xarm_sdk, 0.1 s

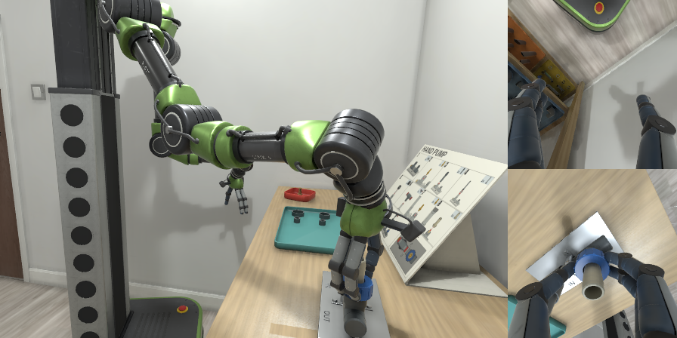R 528 -635 841, -2 -1 -100, -80 -60 2, 38, tips 0 -30 144, 12 25 146, -12 26 146. L 379 251 688, 0 0 -100, -50 87 0, 126, tips 0 75 145, 12 -74 147, -12 -74 147. Camera 306 -1046 1103, 12 98 -18, 99 -11 3
right.set_servo_cartesian([528.0, -634.6, 841.0, 178.9, 0.3, -53.4])
right.set_gripper_position(255)
right.move_thumb(0.0, -29.7, 144.4)
right.move_index(11.5, 24.9, 146.0)
right.move_middle(-11.5, 25.6, 145.9)
left.set_servo_cartesian([379.0, 251.5, 688.0, 179.9, -0.2, -150.2])
left.set_gripper_position(850)
left.move_thumb(0.0, 75.2, 145.4)
left.move_index(11.5, -74.1, 146.5)
left.move_middle(-11.5, -74.1, 146.5)

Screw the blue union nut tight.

right.set_servo_cartesian([528.4, -633.6, 841.8, 179.6, -0.3, -91.5])
right.set_gripper_position(156)
right.move_thumb(0.0, -6.7, 137.4)
right.move_index(11.5, 8.8, 141.5)
right.move_middle(-11.5, 8.4, 140.8)
left.set_servo_cartesian([379.0, 251.4, 688.0, 179.9, -0.2, -150.2])
